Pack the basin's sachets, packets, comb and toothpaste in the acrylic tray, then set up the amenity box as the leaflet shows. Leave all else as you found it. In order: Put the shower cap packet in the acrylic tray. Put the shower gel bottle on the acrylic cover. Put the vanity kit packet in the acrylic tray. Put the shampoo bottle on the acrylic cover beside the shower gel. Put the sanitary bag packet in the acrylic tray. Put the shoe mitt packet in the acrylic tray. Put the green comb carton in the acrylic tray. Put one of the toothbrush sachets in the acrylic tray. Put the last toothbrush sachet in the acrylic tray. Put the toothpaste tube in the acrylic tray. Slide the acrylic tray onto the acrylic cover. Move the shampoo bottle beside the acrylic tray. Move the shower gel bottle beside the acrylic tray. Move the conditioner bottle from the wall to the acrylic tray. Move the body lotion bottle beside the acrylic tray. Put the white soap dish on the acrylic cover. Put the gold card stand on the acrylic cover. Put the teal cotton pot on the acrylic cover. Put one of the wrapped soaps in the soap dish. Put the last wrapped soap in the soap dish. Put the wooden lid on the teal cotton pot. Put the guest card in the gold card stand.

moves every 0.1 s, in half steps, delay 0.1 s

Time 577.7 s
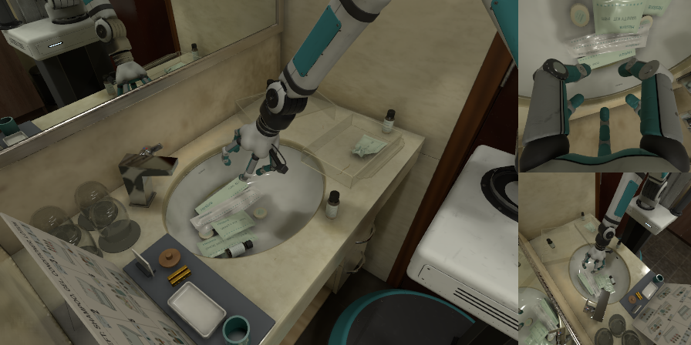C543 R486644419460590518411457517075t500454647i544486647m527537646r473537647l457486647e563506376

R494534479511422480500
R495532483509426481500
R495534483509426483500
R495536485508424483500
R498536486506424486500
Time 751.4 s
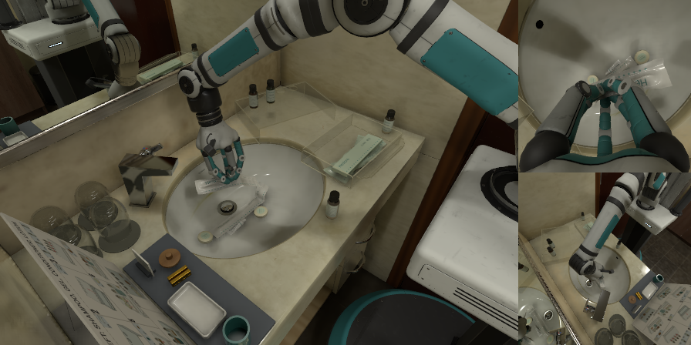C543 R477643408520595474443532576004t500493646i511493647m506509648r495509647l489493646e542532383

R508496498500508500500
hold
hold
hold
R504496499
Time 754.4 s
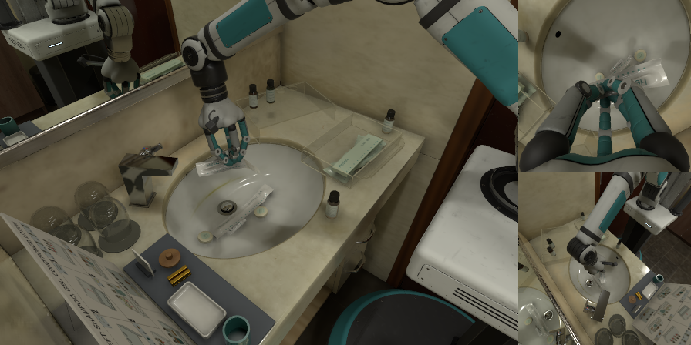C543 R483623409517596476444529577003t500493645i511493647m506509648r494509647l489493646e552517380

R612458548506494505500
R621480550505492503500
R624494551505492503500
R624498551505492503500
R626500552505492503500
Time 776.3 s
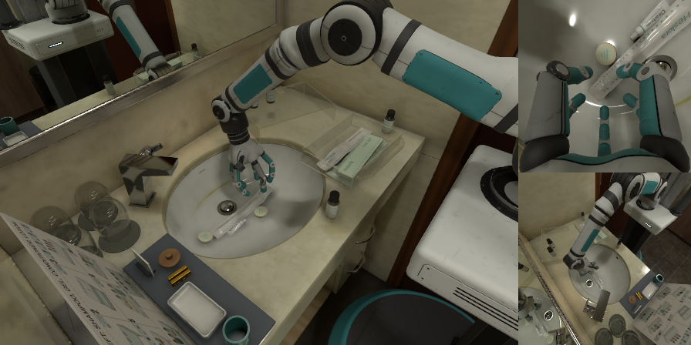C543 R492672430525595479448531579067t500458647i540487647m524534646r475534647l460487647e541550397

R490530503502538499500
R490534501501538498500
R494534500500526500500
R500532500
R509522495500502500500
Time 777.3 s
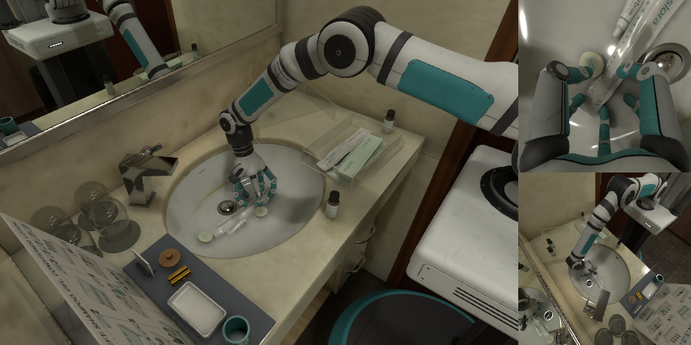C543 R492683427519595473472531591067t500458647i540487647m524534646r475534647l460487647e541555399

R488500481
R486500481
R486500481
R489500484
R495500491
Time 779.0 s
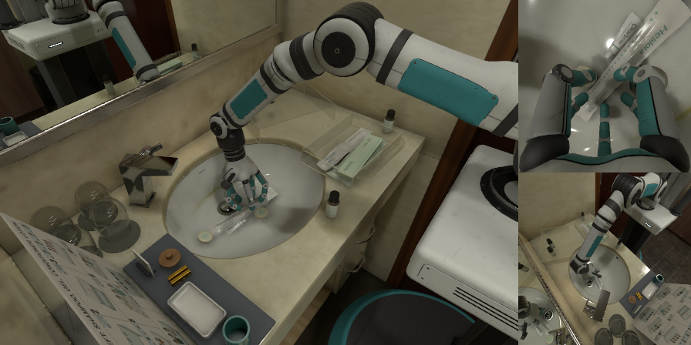C543 R486681421518596478465527590052t500467647i533489647m520528647r480528647l467489647e538553394

R494498479516468512500t500501500i499501500m500499500r501499500l501501500
R496502480514470513500t500502500i498501500m499499500r502498500l502501500
R497506482512474511500t500502499i497501499m498498499r502497499l503501499
R499512490508484506500t500505498i492503497m495493497r505493497l509502497
R499518496t500501500i499500500m499499500r500499500l501500500
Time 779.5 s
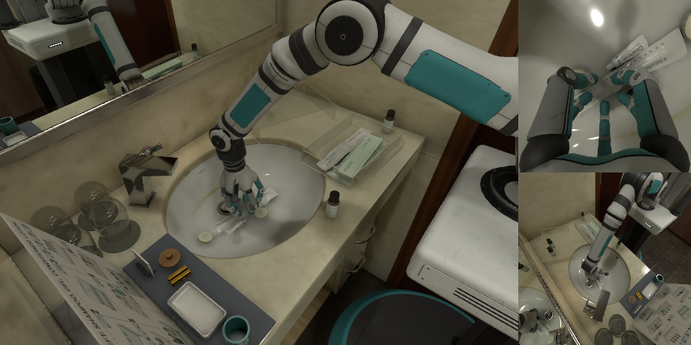C543 R484682416512599495440511579039t500472645i526492646m516523645r484522646l474492646e537545387

R499518502i499500500m500499500r501499500l502500500
R497516505t500503499i495501498m498497499r503496498l504502498
R496510507t500499501i501500501m501501501r499501501l499500501
R495506510t500499501i503499501r498503501l497499501
R498504507
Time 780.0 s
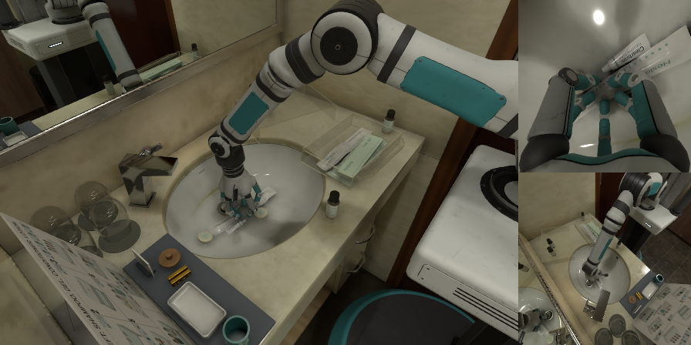C543 R483686418512599495439511579037t500472646i524492646m516521646r485521646l476492646e536549388

Ri503499501
Rl498500501
Ri502500501m501502501l498500501
hold
Rm501502502
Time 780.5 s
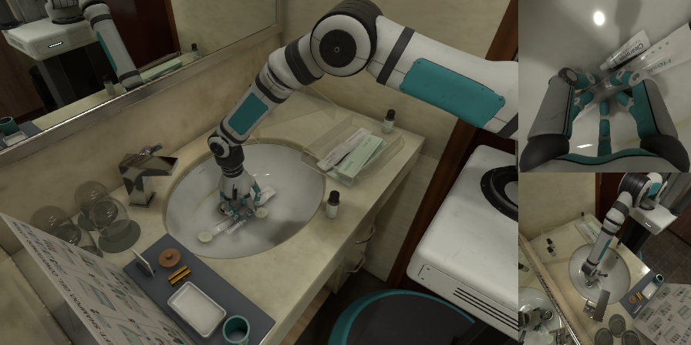C543 R482687418512599495439511579039t500472647i526491646m516521646r483523646l473491647e536549388

hold
Ri502500502m501503502
Ri502500501
Rt500503500i498501500m499499500r501498500l503501500
Rt500505500i494502499m497496500r502497500l505502500
Rt500505500
Rt500505500i495502500m498497500r503497500l505502500
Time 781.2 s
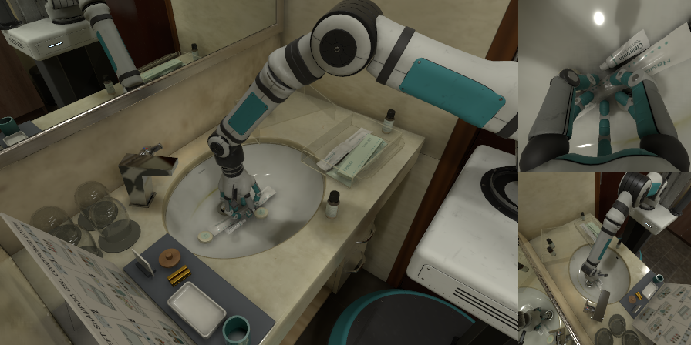C543 R482687418512599495439511579034t500475647i523492646m514519646r485521646l476492647e536549388

Rt500505500i496502500m498497500r503497500l505502500
Rt500505500i496502501m498497501r503497501l505502500
Rt500505500i495502500m498497501r502496500l505502500
R504502499t500505500i495502500m497496500r503496500l506502500
R504504499t500505500i494502500m497496500r503495500l506502500
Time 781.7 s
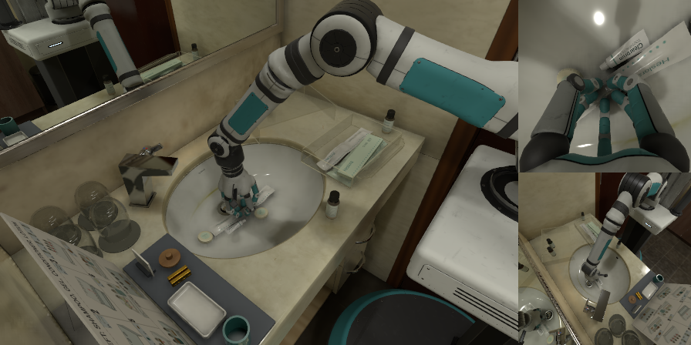C543 R482686418512599495439511579022t500483647i517494647m511515647r488517647l483494647e536549388

R504504499t500505500i494502500m497496500r503495500l507502499
Rt500505500i494502500m497496500r503495500
R504506499i499501499m497496500r504495499
Rt500501499i497502498m499498499r502498499
Rt500505497i492503496m497494496r504494496l509503496
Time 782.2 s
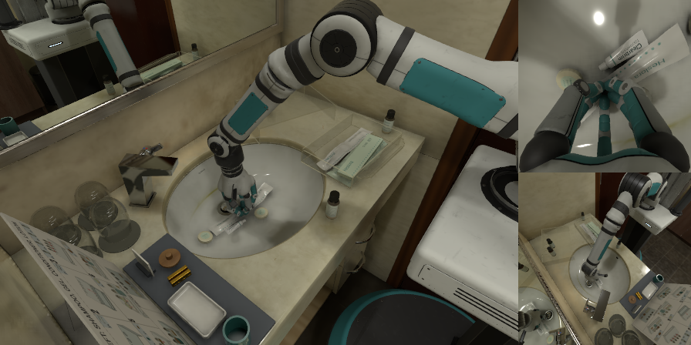C543 R482686418511599495439511579010t500489647i513495648m507511647r491512647l487495648e536549388

Rt500508495i487505493m494490494r506491494l513505493
Rt500510495i485506492m493488493r507489493l515506492
Rm494488493r507489493l514506491
hold
R506506500
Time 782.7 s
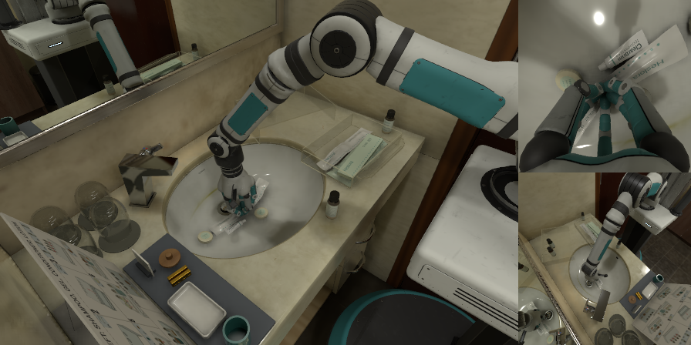C543 R482687418511599495439511579007t500491646i511495647m505511646r493511646l490495647e536550388

Rt500499500i499502499m502498500r499499500l501502499
R502498499500500500500t500502499i495503497m499495498r502495498l506503497
Rt500506497i490505494m496491495r505491495l511505494
Rt500509495i487506492m494489493r507489493l514506492
hold
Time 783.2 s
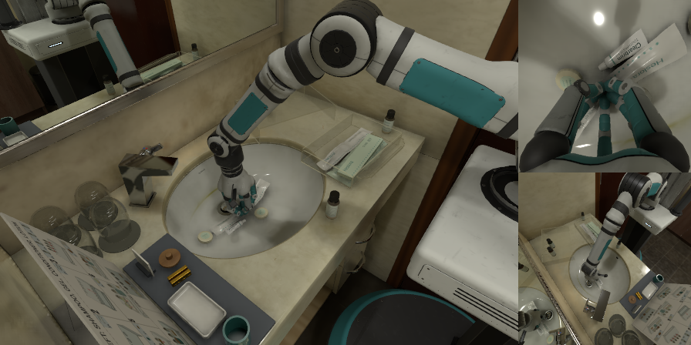C543 R482687418511599495439511579007t500490646i511495647m505511646r493511647l489495648e536550388

Rm495489493
Rt500499501i498502500m502497501r502497500l501503499
Rr502496500
Ri497503499m502496500l502503498
R502494499i496503498r503495498l503503498
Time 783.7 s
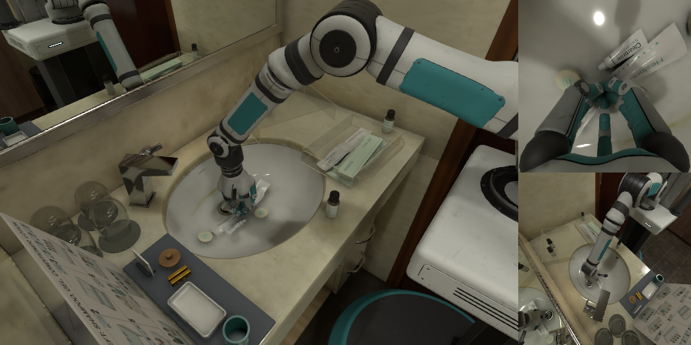C543 R482686418511599495439511579008t500489647i512495648m506511648r492511648l488495648e536549388

R502478499m501495499r503495498l504504498
R502460499i495504497m501495498r503494497l505504497
R502450501i494504497m500494498r503494497
R502450501i493505496r503493496l505505496
R502456501m500494497r504493496l506505496
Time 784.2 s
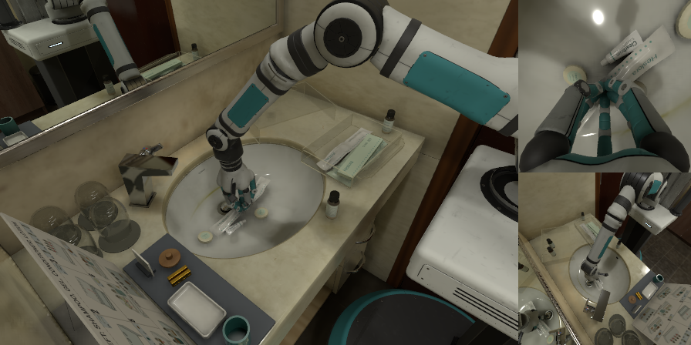C543 R482680418511599495439511579007t500489647i512495648m507510648r493510648l488495648e537544387

R502466499i492505495
R502482499i493504496l506504497
R502494499m498496498r503495497l507503497
Ri493504496
Ri492504495m497497498r503496497l507503496
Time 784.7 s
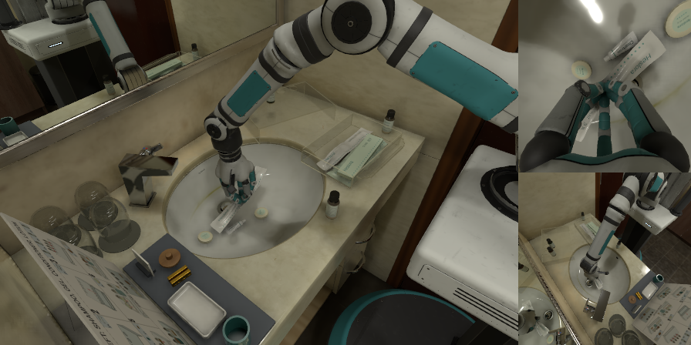C543 R482673418512599495439511579004t500490647i511497648m508507647r494507647l489497647e539539386

hold
Rl507503496
Ri492504495r502496497
hold
Ri491504495
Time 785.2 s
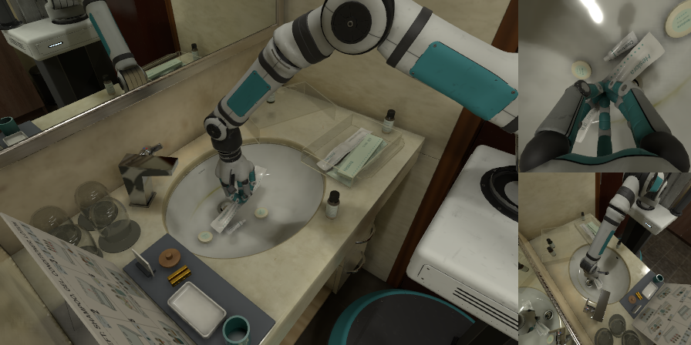C543 R482673418512599495439511579004t500490647i511497647m507508647r495508646l490498647e539539386

Rm497497497r502496497l507502495
Ri491504494l508502495
hold
hold
hold
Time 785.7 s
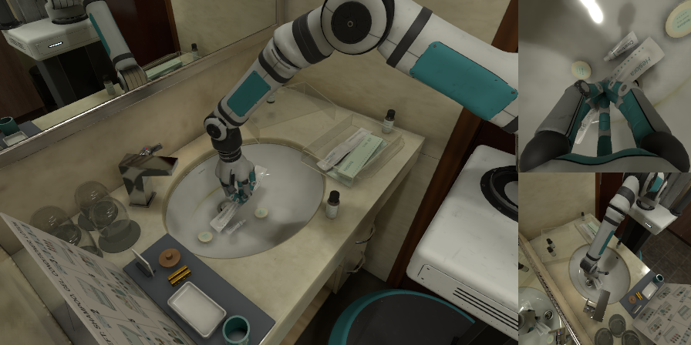C543 R482673418512599495439511579004t500489647i510497647m506508646r494508646l490497647e539539386

Ri491503495m497497498r502497498
Rl508502496
hold
hold
hold
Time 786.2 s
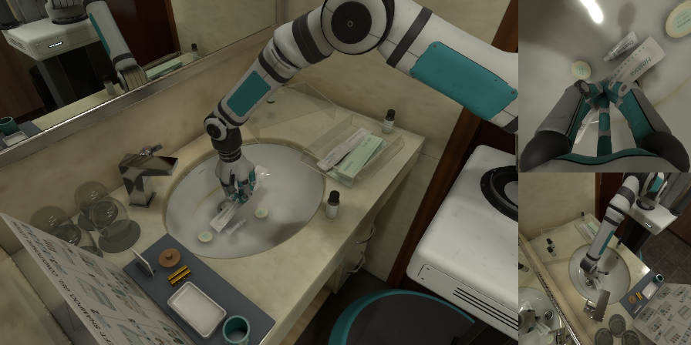C543 R482673418512599495439511579004t500489647i510497647m506508646r494508646l490497647e539539386

Rm498496499r502497499
hold
Ri491502495
hold
Rm497496497r503497498l509502495
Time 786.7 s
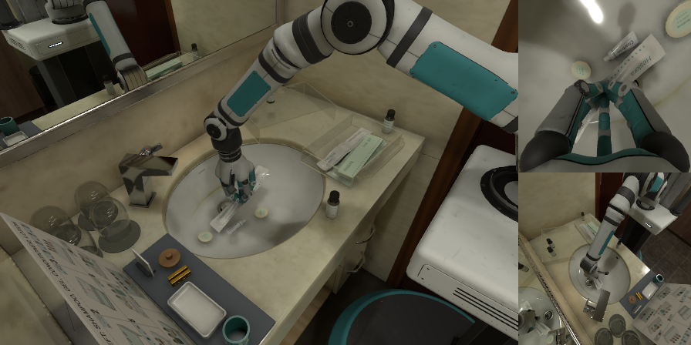C543 R482673418512599495439511579005t500489647i509497646m506508647r493508647l490497647e539539386

hold
hold
Rt500501499
Rr504497497
hold
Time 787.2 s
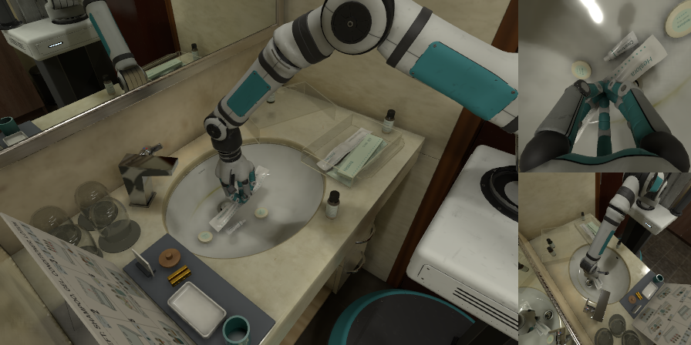C543 R482673418512599495439511579005t500489647i509497646m506508647r493508647l490497647e539539386

Ri492502495m498497498
Rm498498498r503497498
hold
Ri493502496
Rm497497498
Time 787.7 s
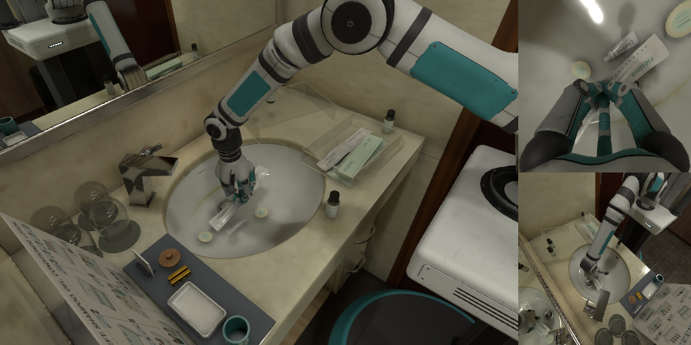C543 R482673418512599495439511579006t500488647i508498646m507509647r494508647l491497647e539539386

hold
Ri494501497
Rm497496498
hold
Ri494501497m496496497l508502495
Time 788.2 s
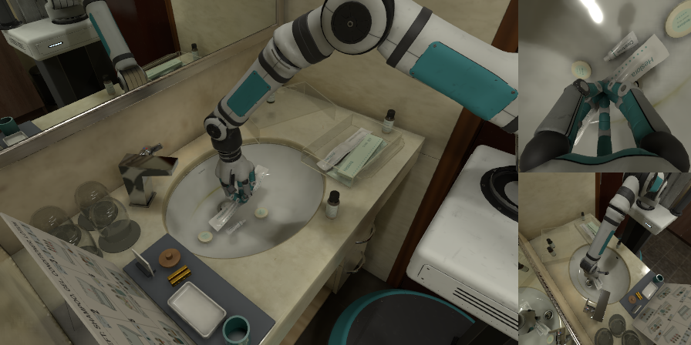C543 R482673418512599495439511579006t500488647i509497646m507509647r494508647l491497647e539539386

hold
hold
hold
Rt500504499i496501499m497496499r503497499l505501498
Rt500506499i494502502m496495501r504495502l506502502
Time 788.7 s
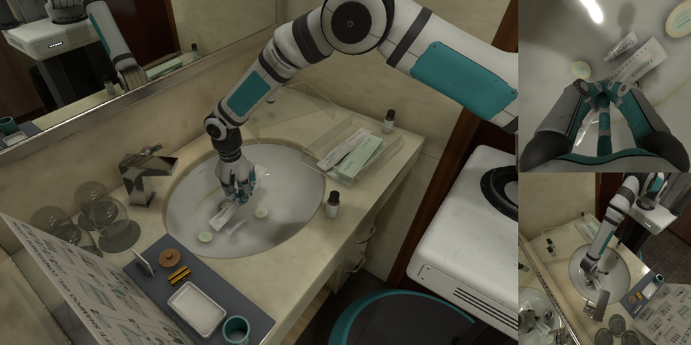C543 R482673418512599495439511579005t500488647i509497646m506508647r494508647l491497646e539539386

Rt500507499i494502502m496495502
Rt500508499i492502500m494492500r506493500l508503500
Rt500510498i491502497m494491497r507492497l509503497
Rt500512498m494491496r507491496l509503496
Rt500511495i489503495m493489495r508490495l511503495
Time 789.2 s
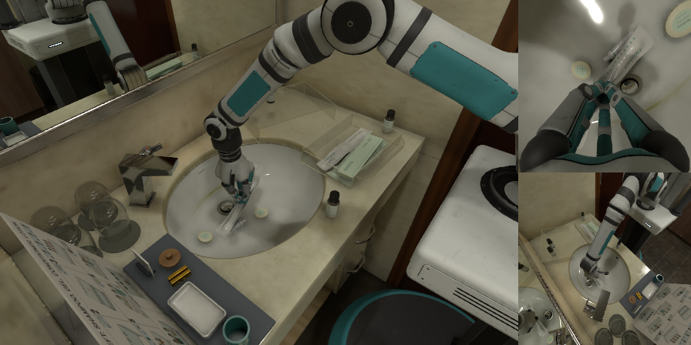C543 R482673418512599495439511579006t500489650i508497651m506509652r494508652l491497651e539539386

Rt500514491i483505492m489484491r511485491l517505492
Rt500515491i482505491m488483490r511484491l518505491
Rl518506491
R502494501i483506491
R502480499r511485491
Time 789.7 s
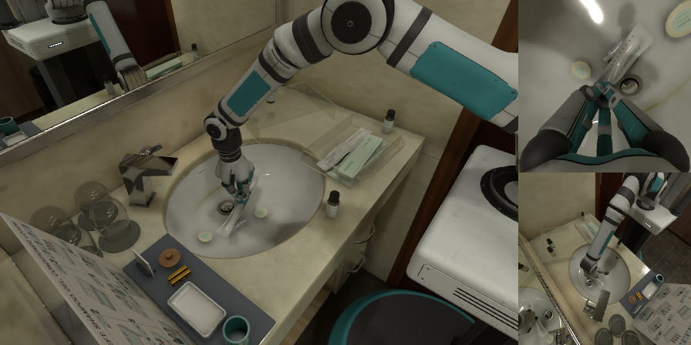C543 R482673418512599495439511579003t500489651i507497651m506508651r495507651l493497651e539539386

R502464499
R502456499
R504456499
R504460499
R502466501
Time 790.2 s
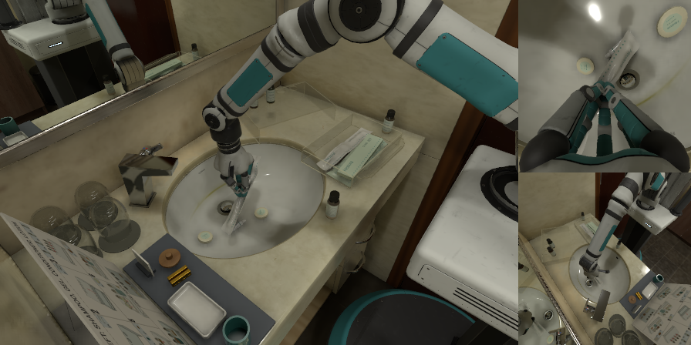C543 R482664418511599495439511579003t500490650i507498651m505508652r495507651l492497651e542533384

R502480501
hold
hold
hold
hold
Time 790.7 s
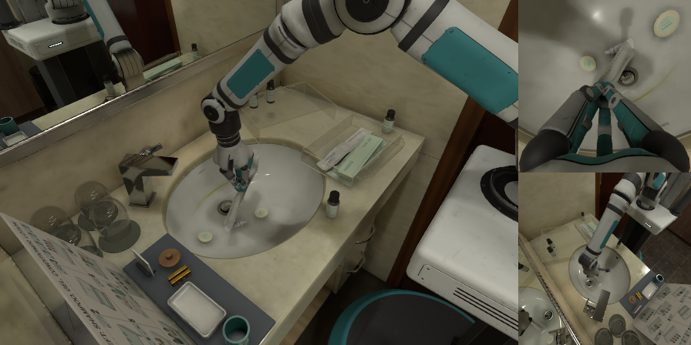C543 R482661418512599495439511579003t500490650i507498651m505508652r495507651l492497651e543531384

hold
hold
hold
hold
hold
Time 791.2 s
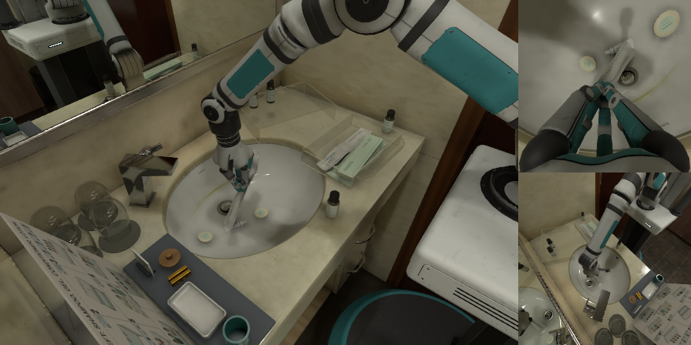C543 R482661418512599495439511579003t500490650i507498651m505508652r495507651l492497651e543531384

hold
hold
hold
hold
hold
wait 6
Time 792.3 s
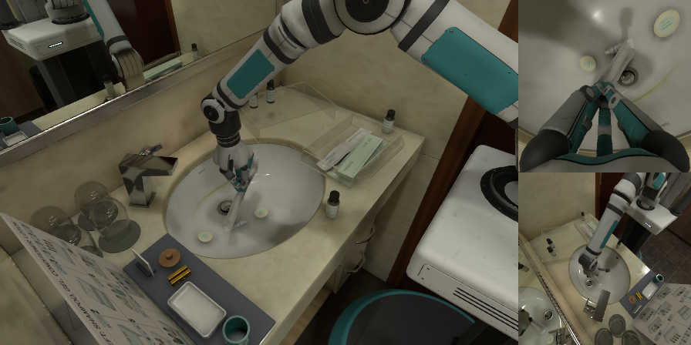C543 R482661418512599495439511579003t500490650i507498651m505508652r495507651l492497651e543531384

hold
hold
hold
hold
hold
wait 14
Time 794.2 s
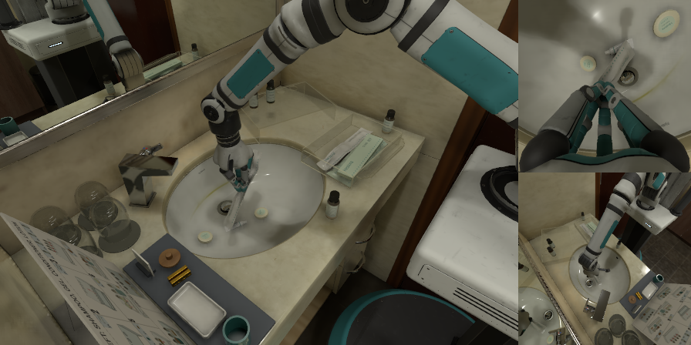C543 R482661418512599495439511579003t500490650i507498651m505508652r495507651l492497651e543531384

hold
hold
hold
hold
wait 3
R504474501497500503500
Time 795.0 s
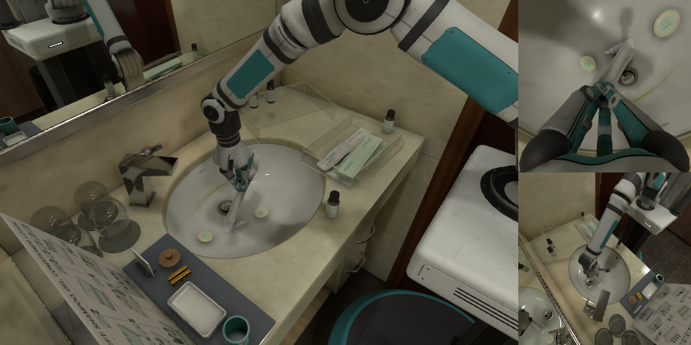C543 R482661418512599495439511579003t500490650i507498651m505508652r495507651l492497651e543531384

R507448502493502506500
R507424504492504509500
R507414504490504509500
R509408503488502510500
R510408505488502510500
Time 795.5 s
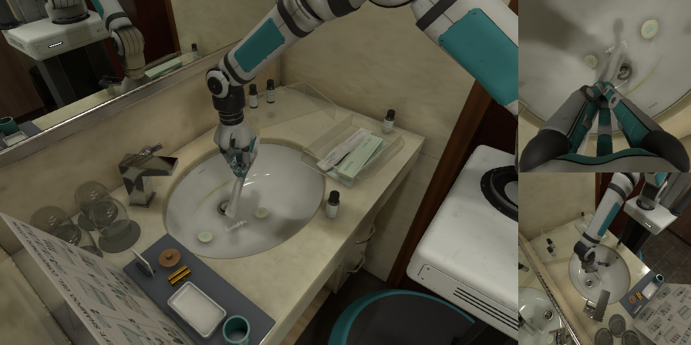C543 R483644418505599489440512579003t500490650i507498651m505508652r495507651l492497651e549522384

R514408506488502510500
R521408508488504510500
R537416514488504510500
R556428519488504508500
R574444524490504507500
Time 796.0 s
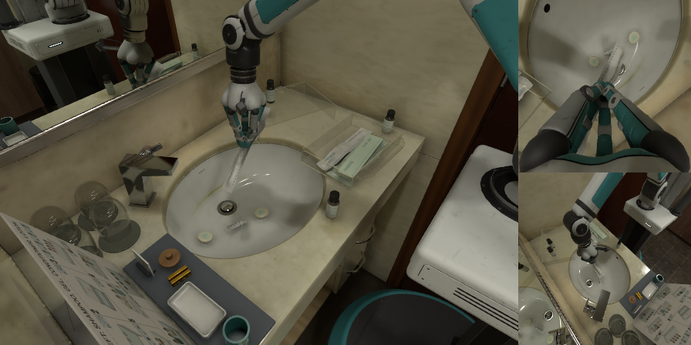C543 R489621421495598479441515580003t500490650i507498651m505508652r495507651l492497651e562510382

R587460526492504507500
R595474526493502504500
R598482527495502504500
R596486530495502504500
R596486530495504504500
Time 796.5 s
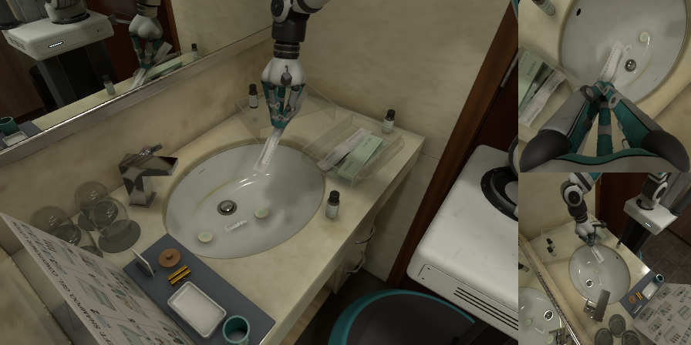C543 R515613428489595472443517580003t500490650i507498651m505508652r495507651l492497651e580499381

R598486527495504504500
R598484527497502503500
R598486527497502503500
R598486527495502504500
R596486528495502504500
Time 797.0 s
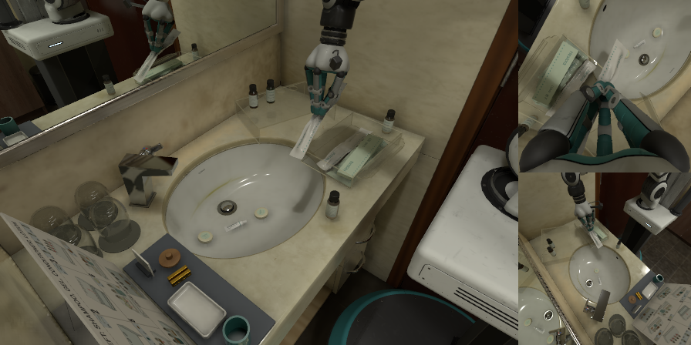C543 R538610435484594469445518581003t500490650i507498651m505508652r495507651l492497651e590496380

R589486526495502504500
R573490520497502503500
R552492514498502501500
R527494507
hold
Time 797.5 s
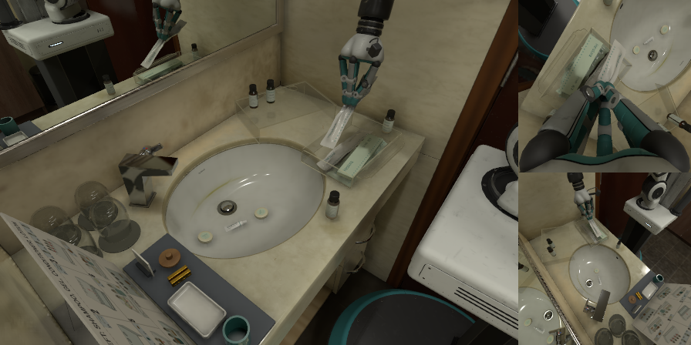C543 R556607440480592466446519582003t500490650i507498651m505508652r495507651l492497651e598494381

hold
R501500498500500500500
hold
hold
hold
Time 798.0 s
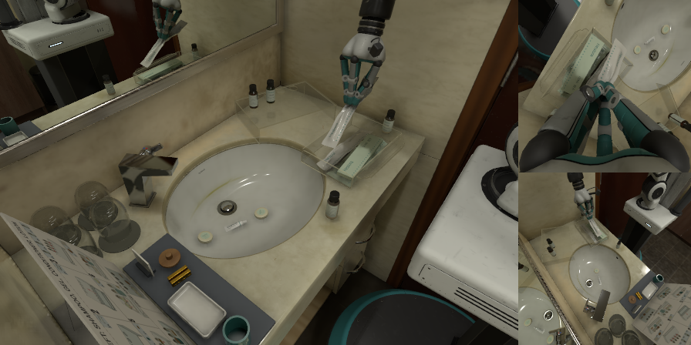C543 R557607440481592466446519582003t500490650i507498651m505508652r495507651l492497651e598494381

hold
hold
hold
hold
hold
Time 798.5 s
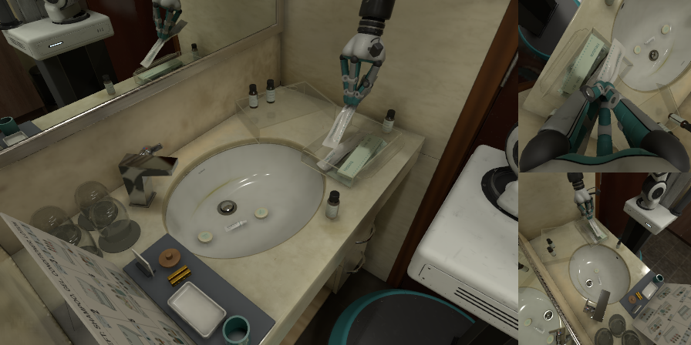C543 R557607440481592466446519582003t500490650i507498651m505508652r495507651l492497651e598494381

hold
hold
hold
hold
hold
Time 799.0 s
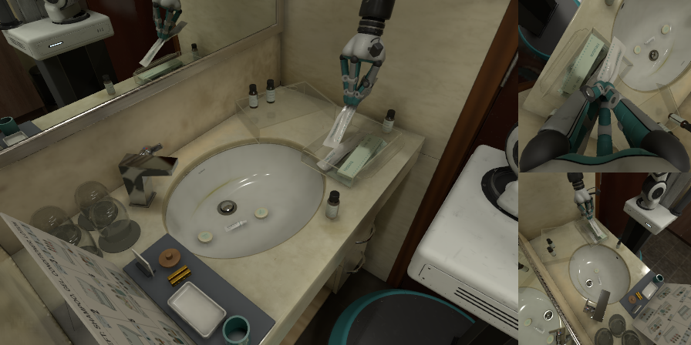C543 R557607440481592466446519582003t500490650i507498651m505508652r495507651l493497651e598494381

hold
hold
hold
hold
hold
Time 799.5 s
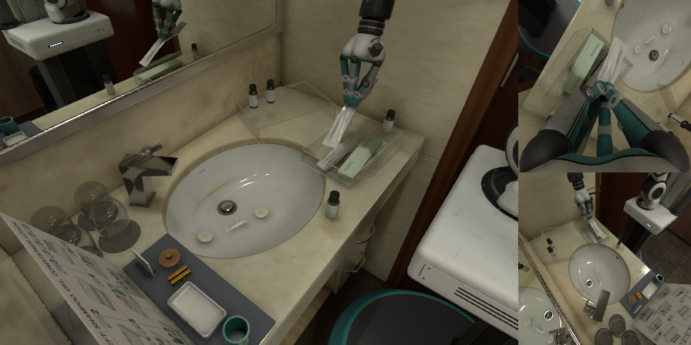C543 R557607440481592466446519582003t500490650i507498651m505508652r495507651l493497651e598494381

hold
hold
hold
hold
hold
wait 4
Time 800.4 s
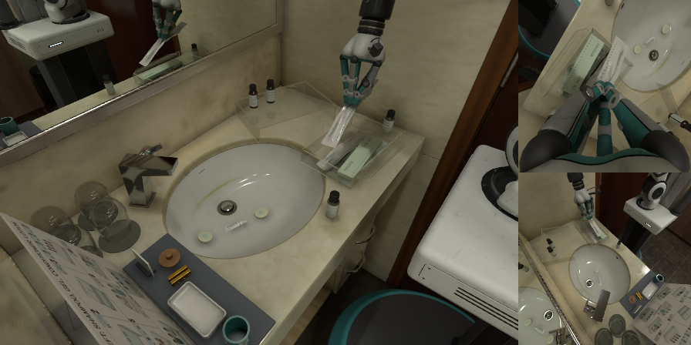C543 R557607440481592466446519582003t500490650i507498651m505508652r495507651l493497651e598494381

hold
hold
hold
hold
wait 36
R505518503496504499500
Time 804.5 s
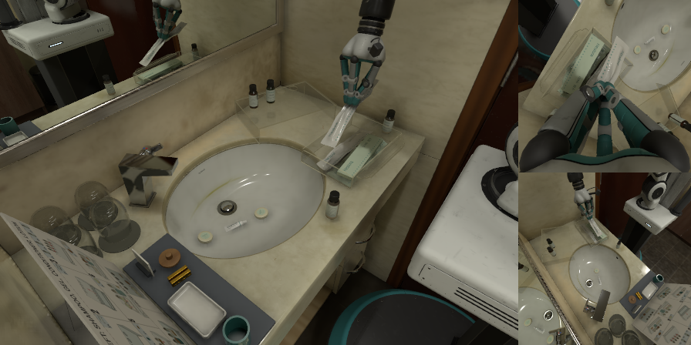C543 R557607440481592466446519582003t500490651i507498651m505508652r495507651l493497651e598494381

R509540508492510500500
R512558511489514499500
R512566511489514499500
R509568508494510500500
R507562502
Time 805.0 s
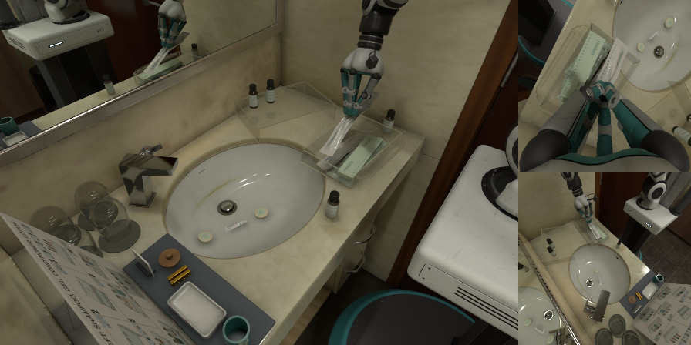C543 R558620443478589461454526585003t500490650i507498651m505508652r495507651l493497651e596501393

R504556499500502500500
R504552499
R505546503
R507540504
R507534504
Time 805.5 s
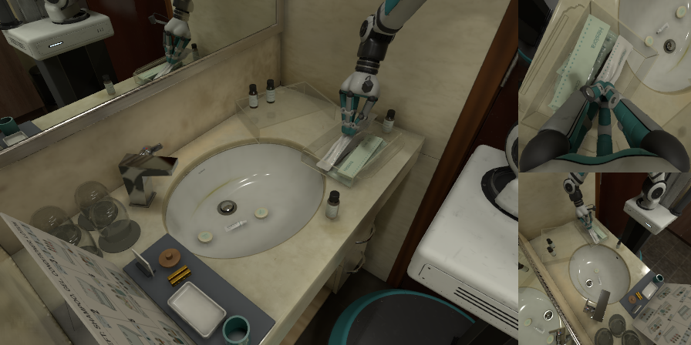C543 R559635443477589460455527585003t500490651i507498651m505508652r495507651l493497651e594506401

R505530503
R504528501
R504524501
hold
R502502499
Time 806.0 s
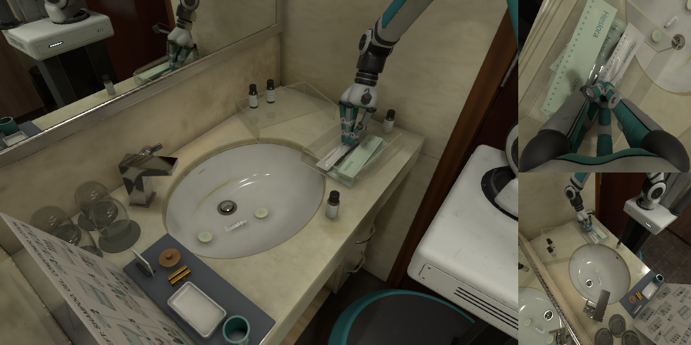C543 R560643444477589460455527585003t500490651i507498651m505508652r495507651l493497651e593510405

hold
hold
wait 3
R499500496
hold
hold
